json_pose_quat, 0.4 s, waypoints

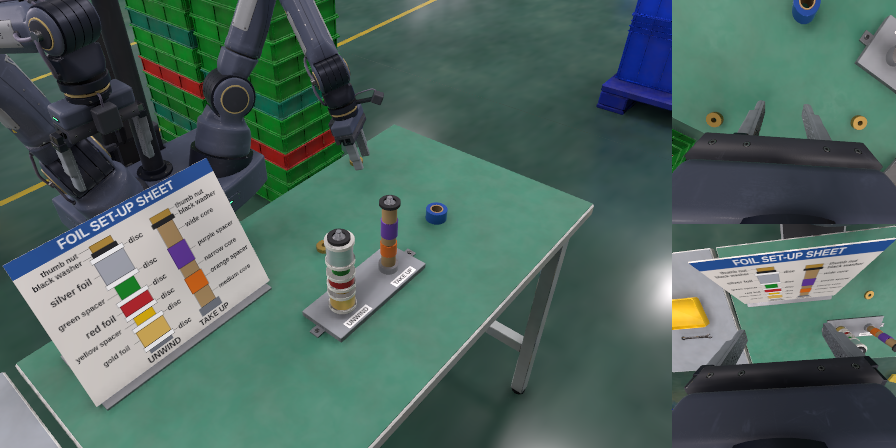R 372 -246 1215, 0 0 -100, 0 100 0, 110. L 368 342 929, 27 13 -95, 45 -89 1, 53. Base. Camera 1154 -540 1699, -55 54 -64, 73 68 -4
{"right": {"position": [0.372, -0.246, 1.215], "rotation": [0.001, -0.001, -1.000, -0.001], "gripper": 0.110}, "left": {"position": [0.368, 0.342, 0.929], "rotation": [0.033, -0.962, -0.229, -0.148], "gripper": 0.053}, "base": [0.000, 0.000, 0.000]}

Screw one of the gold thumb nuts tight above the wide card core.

{"right": {"position": [0.372, -0.245, 1.215], "rotation": [0.000, -0.001, -1.000, 0.000]}, "left": {"position": [0.257, 0.448, 0.865], "rotation": [0.007, -0.933, -0.360, -0.018]}}
